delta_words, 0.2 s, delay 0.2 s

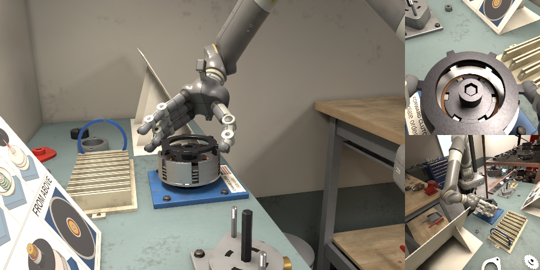R -31 229 726, -27 52 -81, -95 0 31, 126, tips 0 -78 176, 30 95 177, 0 71 179, -30 98 175. Base. Camera 332, 0 29 96, 100 2 0

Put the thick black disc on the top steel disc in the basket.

R down 21 tipaway 0 close 15t500510502i500500500m500484501r500500500 B500500500
